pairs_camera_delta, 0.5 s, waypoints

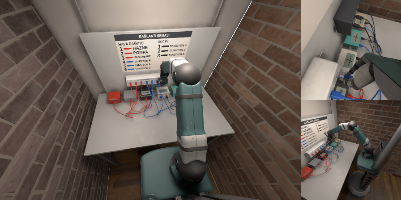R 76 -156 925, -59 18 79, 75 48 46, 3, tips 15 32 125, 16 55 126, 7 45 63. Base. Head -7 50. Camera 811, 0 -64 -77

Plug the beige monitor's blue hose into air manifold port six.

position x=+0 y=-1 z=+5 grip=-3 thumb thumb_x=+2 thumb_y=+13 thumb_z=-4 index index_x=+2 index_y=-13 index_z=-5 middle middle_x=+0 middle_y=+0 middle_z=+0 | base forward=+0 left=+0 turn_left=+0.0
